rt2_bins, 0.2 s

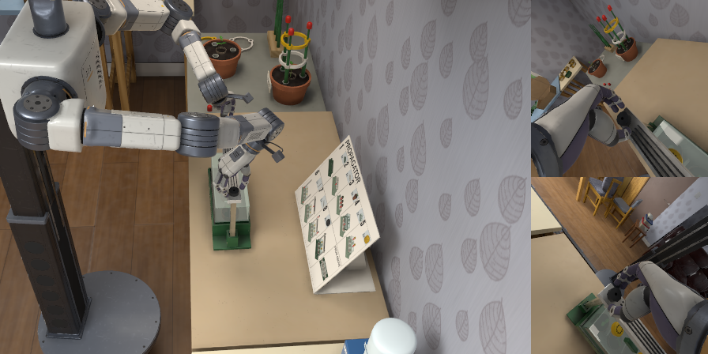R 487 -16 1038, 0 0 -100, -87 -49 0, 39, tips 15 20 124, 24 74 125, 6 74 125, -10 40 66, -21 39 60. L 446 295 1038, 0 0 -100, -19 -98 0, 39, tips 15 -20 124, 24 -74 125, 6 -73 125, -10 -40 66, -21 -39 59. Camera 522 -1214 2295, 3 71 -71, 100 2 7

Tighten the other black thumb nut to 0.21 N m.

0 129 128 128 128 128 128 150 128 128 128 128 128 128 128 128 128 128 128 128 128 128 128 128 128 128 128 128 128 151 128 128 128 128 128 128 128 128 128 128 128 128 128 128 128
